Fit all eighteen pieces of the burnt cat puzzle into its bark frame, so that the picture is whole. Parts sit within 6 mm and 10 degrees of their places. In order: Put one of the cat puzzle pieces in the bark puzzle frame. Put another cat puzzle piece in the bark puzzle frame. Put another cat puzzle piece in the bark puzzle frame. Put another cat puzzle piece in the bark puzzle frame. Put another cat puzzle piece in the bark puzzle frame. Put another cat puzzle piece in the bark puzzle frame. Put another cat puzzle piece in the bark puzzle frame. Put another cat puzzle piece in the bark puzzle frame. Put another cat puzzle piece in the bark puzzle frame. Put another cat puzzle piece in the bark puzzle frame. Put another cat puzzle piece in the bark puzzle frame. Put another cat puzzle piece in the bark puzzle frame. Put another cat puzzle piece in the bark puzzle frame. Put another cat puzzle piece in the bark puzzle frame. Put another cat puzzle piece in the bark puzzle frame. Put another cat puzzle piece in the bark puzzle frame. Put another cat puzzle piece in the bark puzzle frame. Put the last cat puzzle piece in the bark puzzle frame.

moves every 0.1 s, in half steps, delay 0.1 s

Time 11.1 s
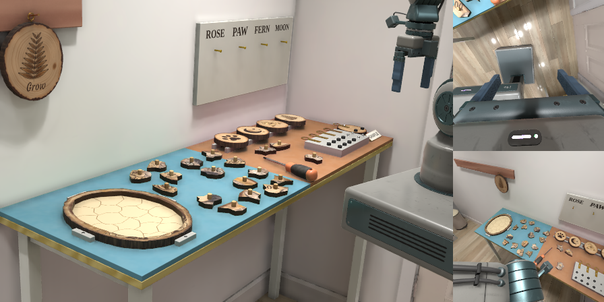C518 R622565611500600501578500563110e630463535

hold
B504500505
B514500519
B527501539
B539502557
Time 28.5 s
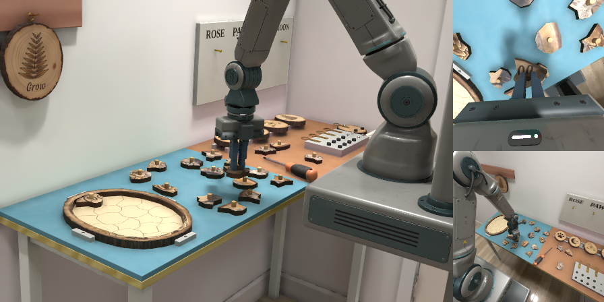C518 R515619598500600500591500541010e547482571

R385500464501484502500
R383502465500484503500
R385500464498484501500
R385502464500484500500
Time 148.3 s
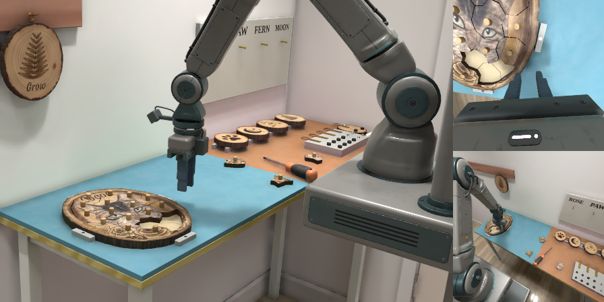C518 R489621571499600500536500593028e536490560

R539500614502526499500
R538500615500526500500
R538500613500526500500
R538500613500528500500
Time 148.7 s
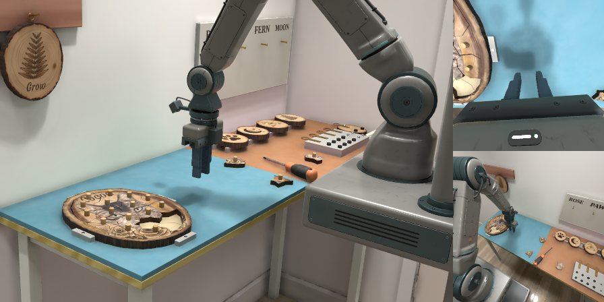C518 R497621594499600500553500585028e540489572

R538500613500528500500
R538500613500528500500
R539500614500526500500
R537500614502526499500
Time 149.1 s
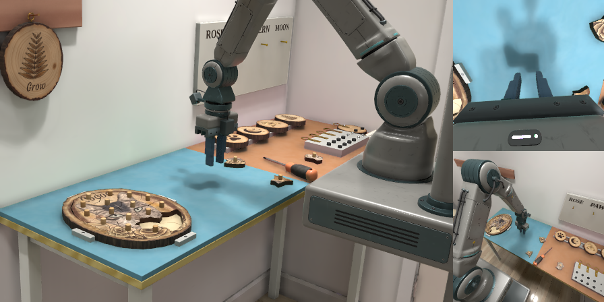C518 R505621617499600500568500573028e544490585

R538500613500526500500
R538502613500528500500
R539506614500528500500
R534518604500526500500
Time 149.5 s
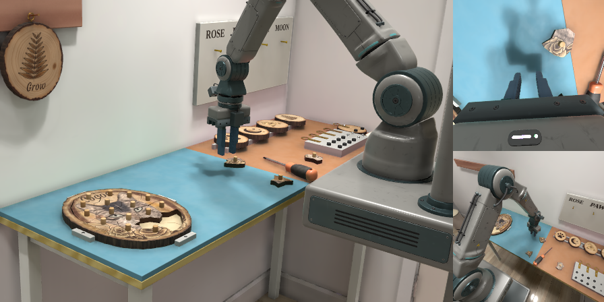C518 R513621640500600500581500559028e547494596

R530530589500526500500
R523540564502526499500
R514544540503528500500
R505540516501524502500
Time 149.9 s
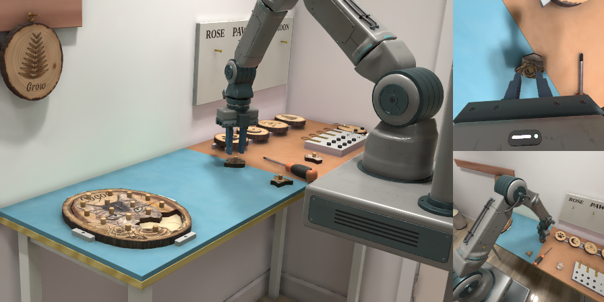C518 R519628656500600500590500543028e548502607

R503528508500518500500
R501514502500510500500
hold
hold
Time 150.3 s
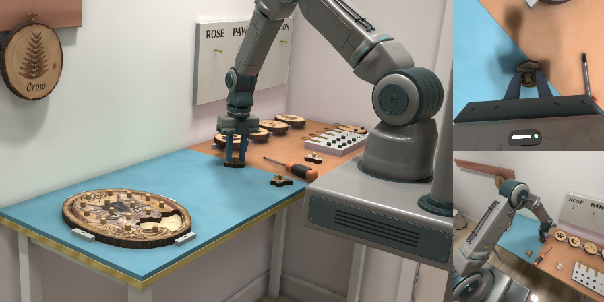C518 R519633658500600500594500533028e546506609

hold
R500500500500500500472
hold
hold
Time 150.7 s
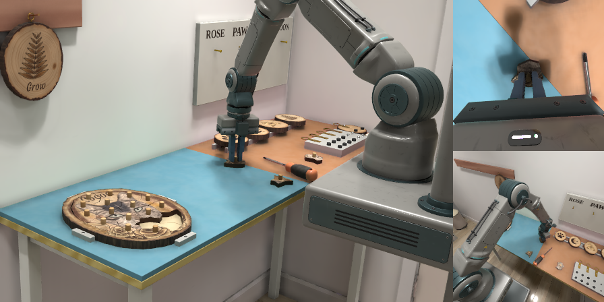C518 R519633658499600500594500533010e546506609

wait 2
R500490500
R500478500
R500458497500498500500
R497444492500494500500
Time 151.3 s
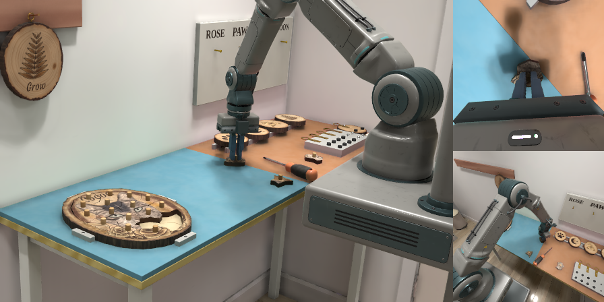C518 R519631658499600500594500533009e547505609

R490444472500486500500
R483456450500478500500
R476474422500474500500
R470488404500472500500
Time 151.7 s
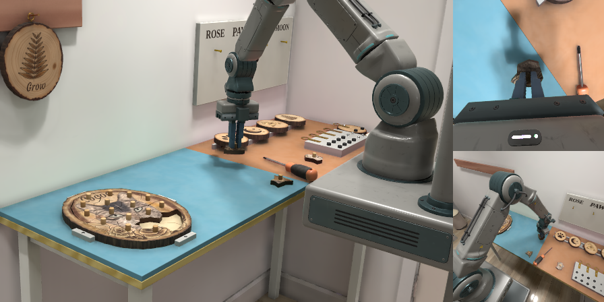C518 R517621652499600500591501541009e549497603

R467496394500470500500
R464500391499470498500
R464500391499472498500
R464500391500472500500
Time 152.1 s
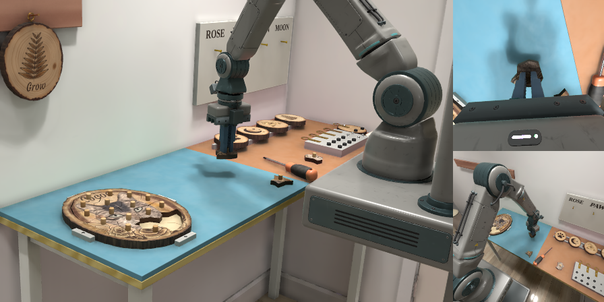C518 R511619632499600500581500559009e547492592

R466498389500472500500
R467498391500470500500
R466500392500472500500
R466500392500472500500
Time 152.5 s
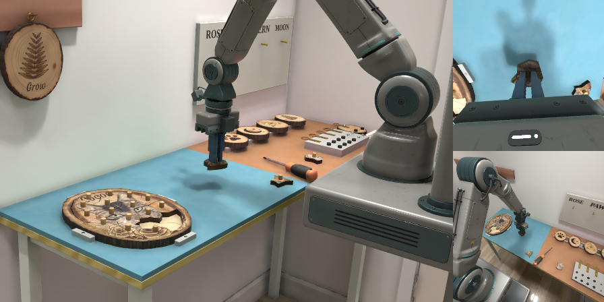C518 R503619610500600501568500574009e544488581

R466500392500472500500
R467500391500470500500
R467500391500470500500
R464498391498472501500e483502437
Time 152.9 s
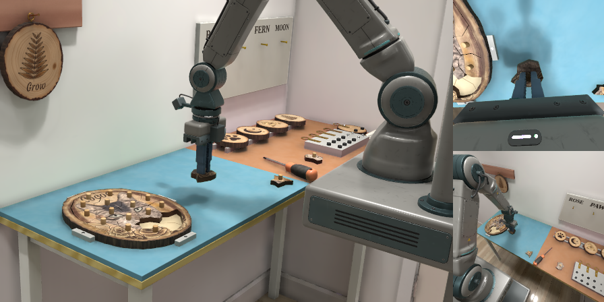C518 R496619588500600501552499586009e541487570

R464498391500472500500e484504438
R466500392500472500500e484508444
R468508392500470500500
R467516394498472501500
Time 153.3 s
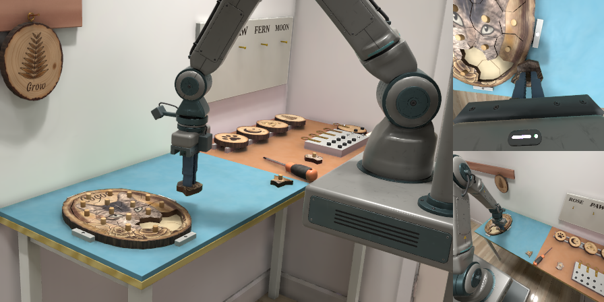C518 R489619566499600501533499594009e538488558

R470526404499472498500
R474534421500472500500
R485532448500474500500
R492524471498480501500
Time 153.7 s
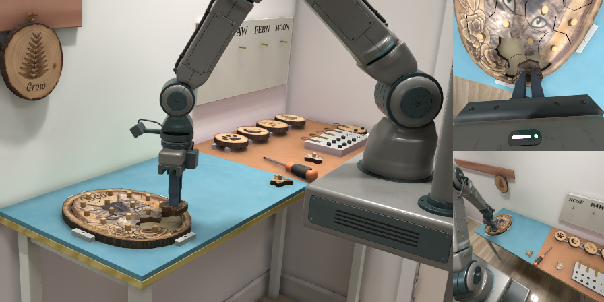C518 R483624547500600501514499599009e532493548

R496512488
R499506498500496500500
hold
hold
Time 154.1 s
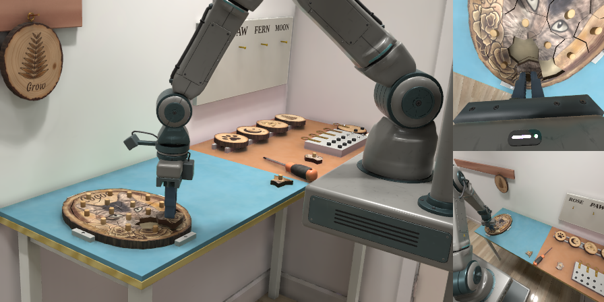C518 R481627543499600500505500600009e530496547

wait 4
R500504500
R500508500
R500512500
R501512502
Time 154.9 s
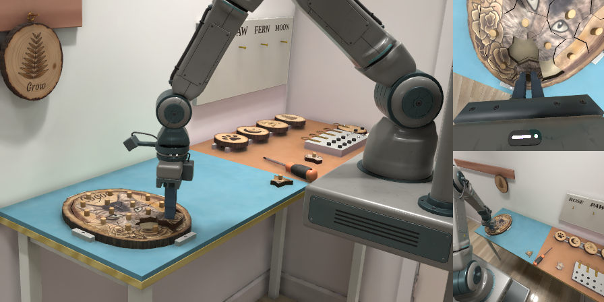C518 R481628543500600501504499600009e529496547

R503512500
R501512502
R500512500
hold
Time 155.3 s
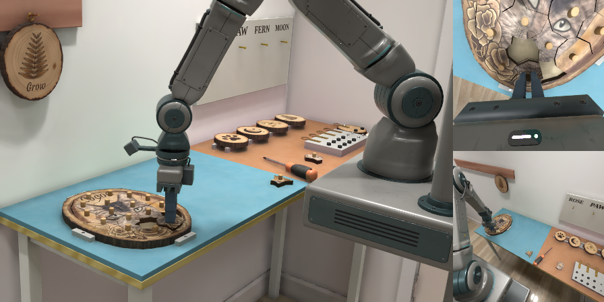C518 R482631543500600501504499600009e528498547

hold
hold
R500500500500500500519
hold
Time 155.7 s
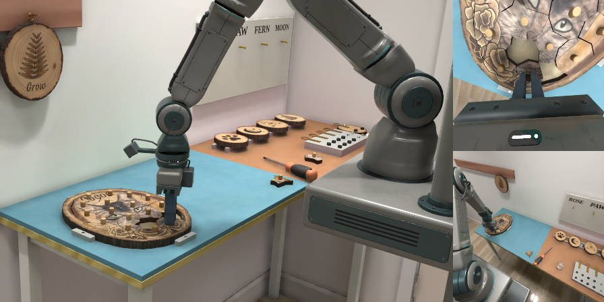C518 R481631543500600501504499600009e527498547

hold
hold
R500496500500502500500
R500484500500506500500
R504468505500512500500
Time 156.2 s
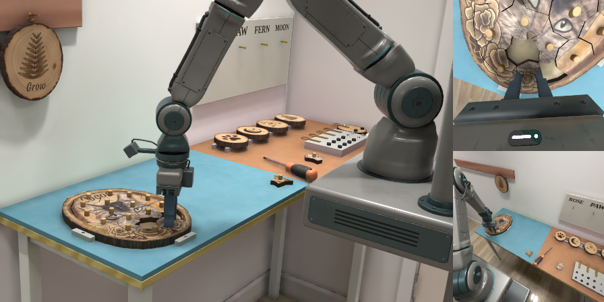C518 R481631543500600501505499600028e528498547

R512456516500520500500
R525456534500526500500
R540466557500530500500
R554480577500530500500
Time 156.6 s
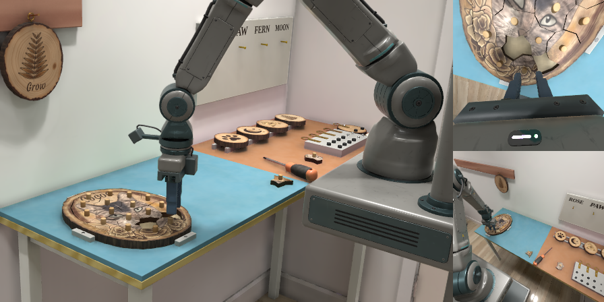C518 R484624546499600501517500599028e533493548

R564492590500530500500
R567498595500528500500
R569500596500528500500
R569498596500528500500
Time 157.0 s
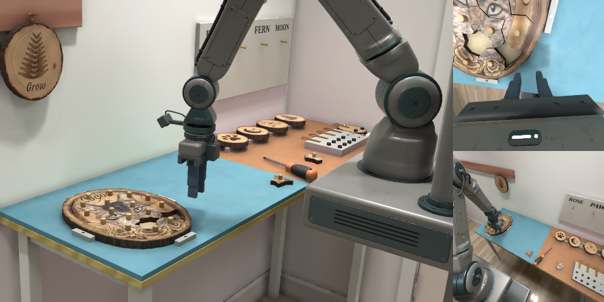C518 R496621563499600500537500593028e539487556

R569498596500530500500
R569500596500530500500
R567500595500528500500
R567500595500528500500
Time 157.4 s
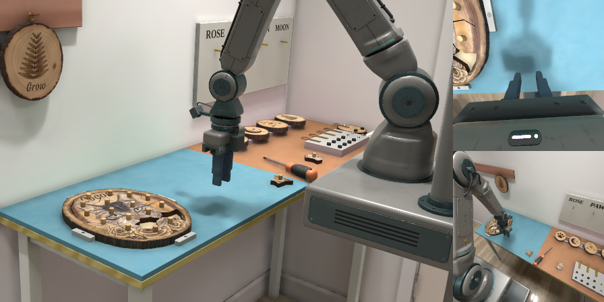C518 R510621582499600500555500583028e545483568

R567500595502528499500
R567500595502530499500
R567500595500530500500
R569500596500528500500
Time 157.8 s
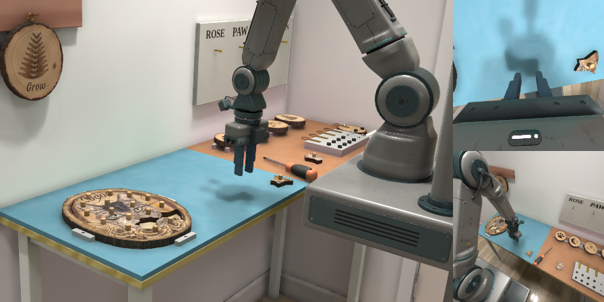C518 R524621601499600501571500571028e551482580

R569500596500528500500
R567500595500528500500
R567500595500530500500
R569500596500530500500
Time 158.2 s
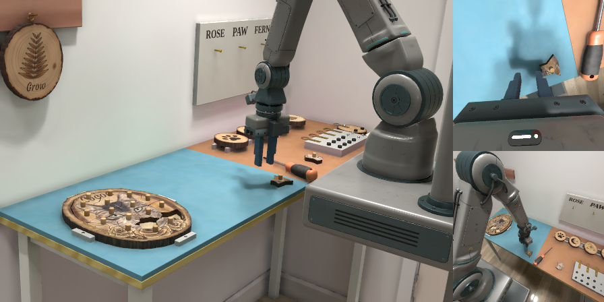C518 R538621620499600500584501555028e560483592

R566500596500528500500
R566500596500528500500
R567500595502528499500
R569500596502530499500
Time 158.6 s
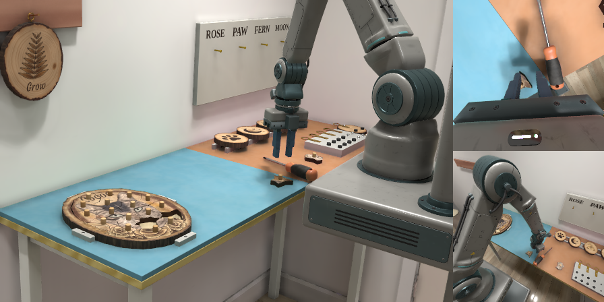C518 R552621640499600500593501537028e568485602

R567500595500528500500
R569504596500528500500
R567506595500528500500
R564514590500530500500
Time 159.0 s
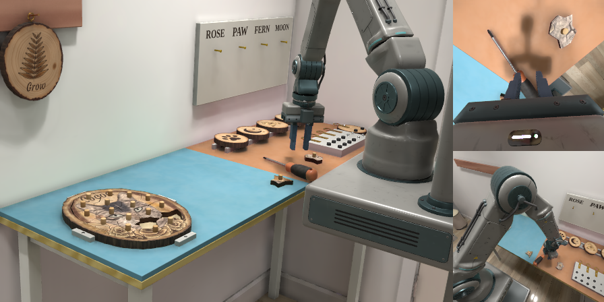C518 R566621659499600500598501518028e574490612

R556524581500530500500
R544536562500530500500
R528544539502528499500
R515542519502526499500
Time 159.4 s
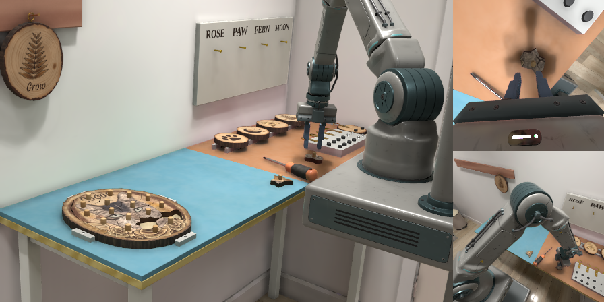C518 R578626675499600500600501497028e578498622

R505532506502520499500
R501518502500514500500
hold
R500502500
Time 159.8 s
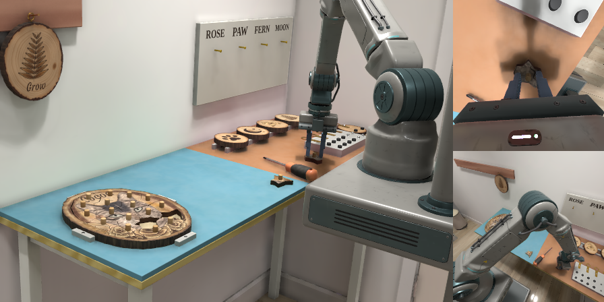C518 R579633678500600500598500482028e577503626

hold
hold
R499500498500500500472
hold
R500500500
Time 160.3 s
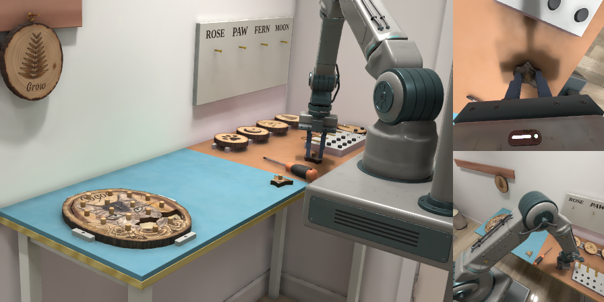C518 R579633678500600500598500481013e577504626

hold
R500498500
R500488500
R500474500
R500454500
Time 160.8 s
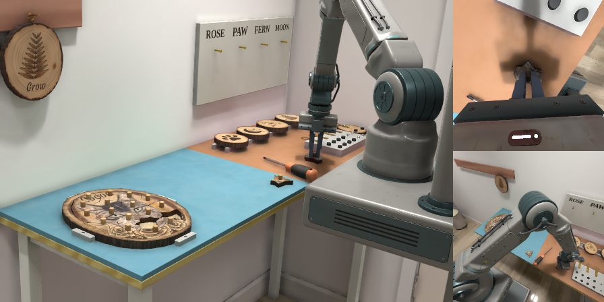C518 R579632678500600500598500481010e577503626

R499440498
R494444492500492500500
R485460481500482500500
R469478461500472500500
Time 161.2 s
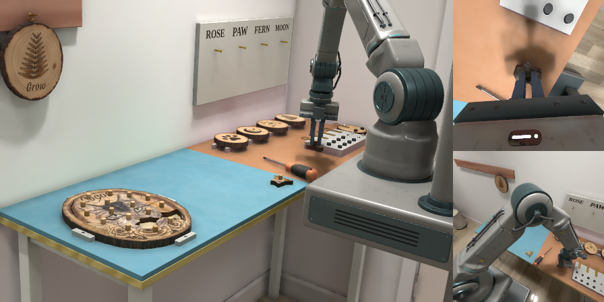C518 R579622677500600501599501483010e578497620

R453490440500466500500
R438498422500460500500
R430500412500460500500
R427500408500460500500
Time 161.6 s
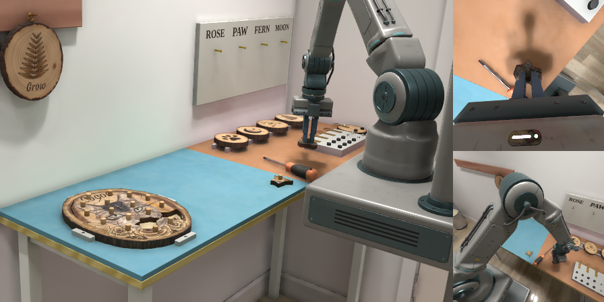C518 R570619666500600501600500505010e576491614

R427498408500460500500
R428498409500460500500
R428498409500460500500
R427500408497460500500
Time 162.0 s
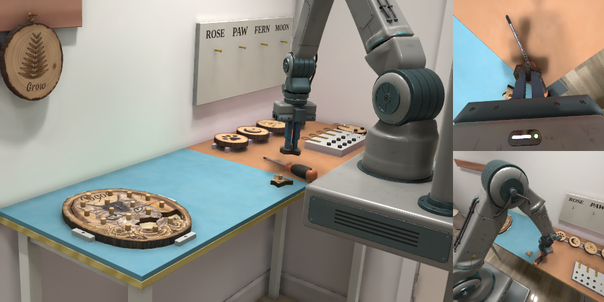C518 R555619648499600501594500533010e570486604

R427500408497460500500
R428500409500460500500
R428500409500460500500
R430500408500460500500
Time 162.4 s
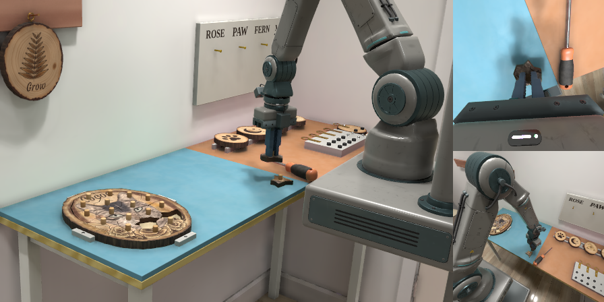C518 R541619630500600500581500558010e563483595

R430500408500460500500
R428500409500460500500
R428500409498460501500
R428500409498460501500
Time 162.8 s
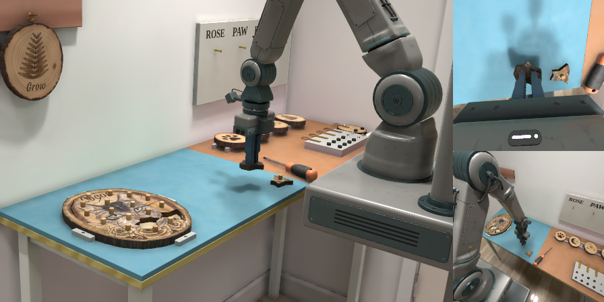C518 R526619611500600501562499579010e555482585

R428500409500460500500
R428500409500460500500
R428500409500460500500
R428500409498460501500
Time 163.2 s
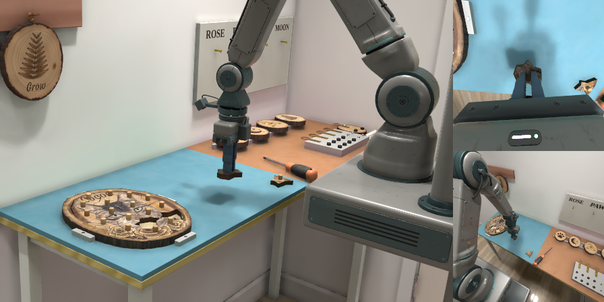C518 R511619593500600501537499593010e548483576

R428500409500460500500
R428500409500460500500
R428500409500462500500
R428500409498462501500
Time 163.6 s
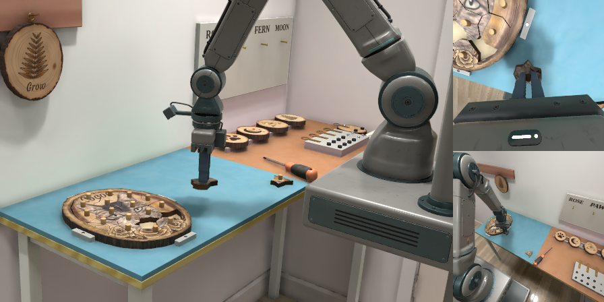C518 R496619574500600501510499599010e541486567

R428502409498460501500
R428508409500460500500
R430516412500460500500
R439528423500460500500
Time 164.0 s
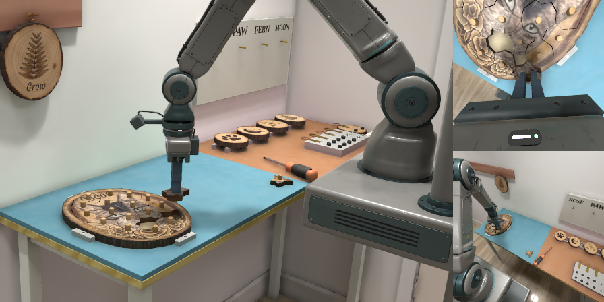C518 R481620556500600500482500598010e534491559

R452534439500460503500
R469530461500468503500
R483522478498476501500
hold
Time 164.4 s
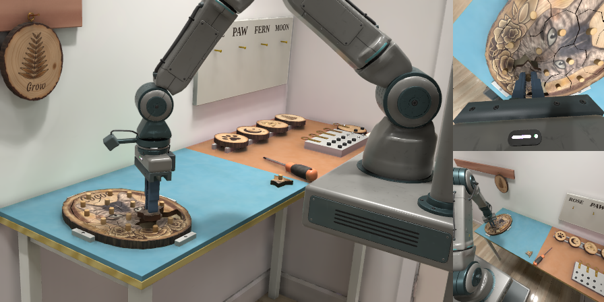C518 R471626543499600501457499590010e526500554

R499504498500496500500
hold
hold
hold
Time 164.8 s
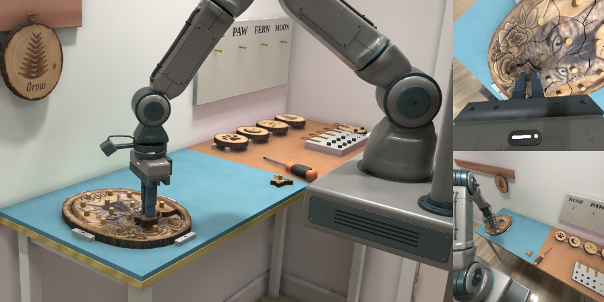C518 R470627542499600501452499588010e525501554

R501500502
R501502502500502500500
R500504500
R502508499
R500512500
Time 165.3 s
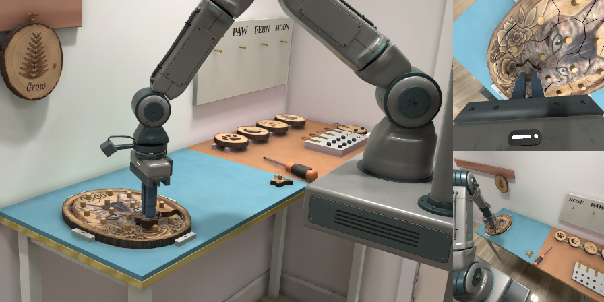C518 R470628542499600501453499588010e525502554

R501512502
R500514500
R500500500500500500500
hold
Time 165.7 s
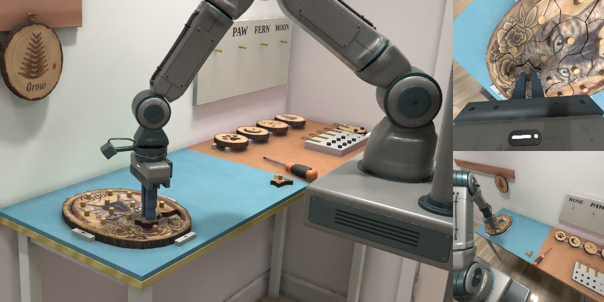C518 R470629542499600500453500588010e524503555

hold
hold
hold
hold
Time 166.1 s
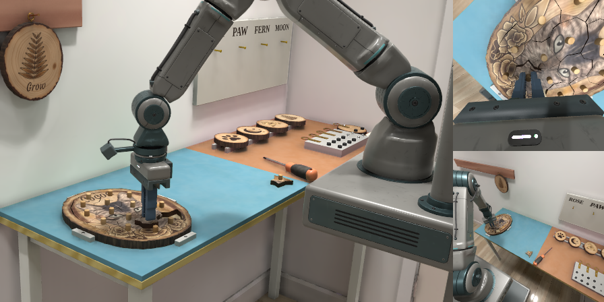C518 R470629542500600500453500588010e524502555

hold
R498494501
R497490502
R492490506
R486496511
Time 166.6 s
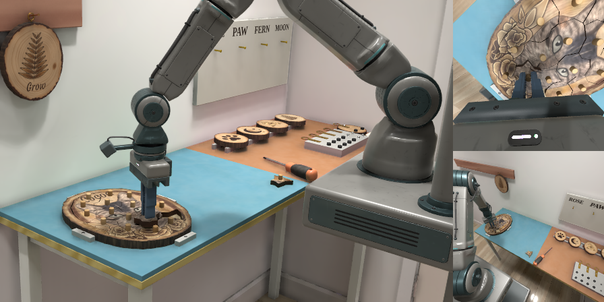C518 R470627542500600500453500588010e525502555

R483500514
R484500512503500500500
R489498509
R494500505
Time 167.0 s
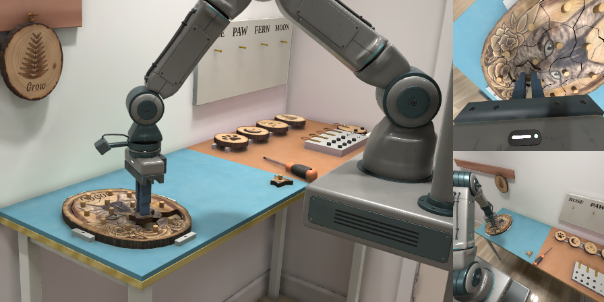C518 R467627545499600501453499588010e524503556

R497500505
R497500505
hold
hold
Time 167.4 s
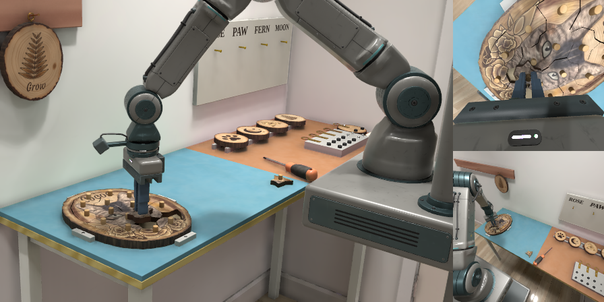C518 R466627545499600501453498588010e524504556

R500500500
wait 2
R505500496
R509500493
R515500490
R520500489497500500500
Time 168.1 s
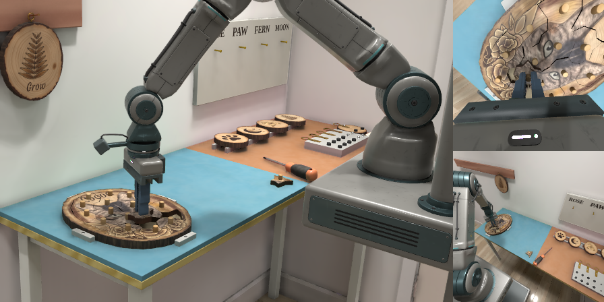C518 R466627545499600501453498588010e524503556

R518500488
R514500492
R508500494
hold
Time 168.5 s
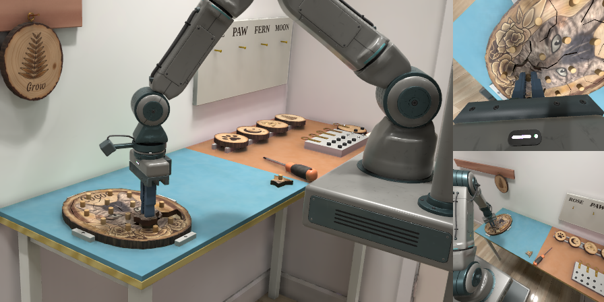C518 R470627543499600500453500588010e525502555

hold
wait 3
R500504500
R500508500
R500512500
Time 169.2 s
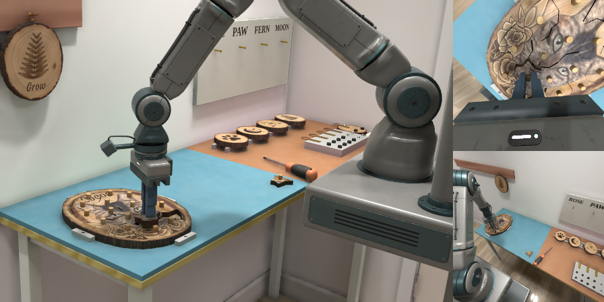C518 R470628542499600500453500588010e525502555

R500512500500498500500
R500512500
R500510500500498500500
R500510500500498500500
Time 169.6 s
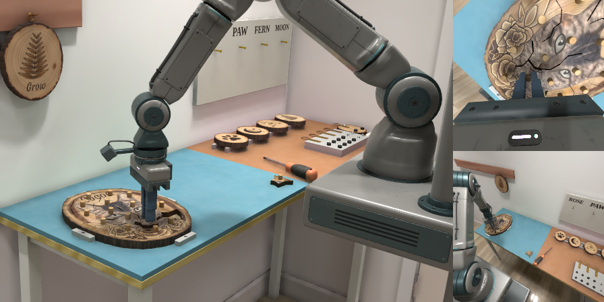C518 R470630542500600500452500588010e524503555

hold
hold
hold
R500500500500500500519
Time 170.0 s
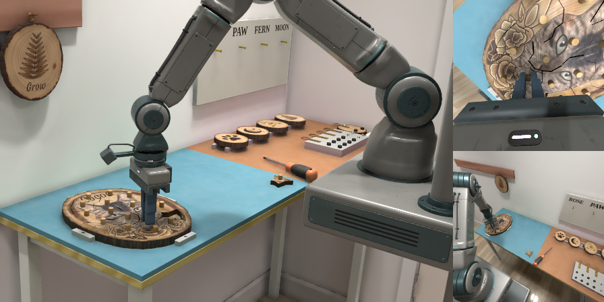C518 R470631542500600500451500587010e523504555

hold
hold
hold
R501496502
R501486502
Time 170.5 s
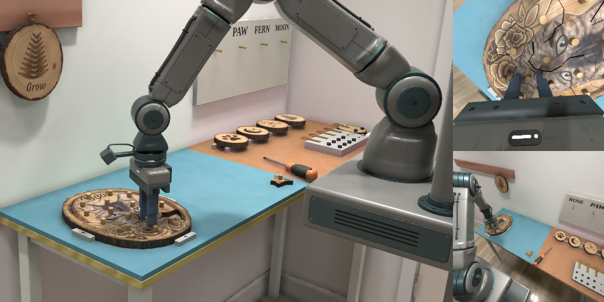C518 R470632542500600500451500587029e523504555

R502472503
R510458510
R523454525
R542466546
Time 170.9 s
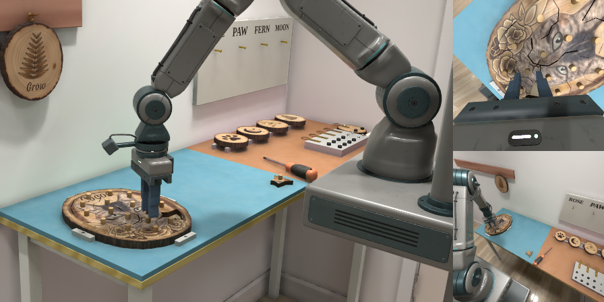C518 R471625543500600500451500587029e526501556

R558480564
R570492575
R576496580
R579500580
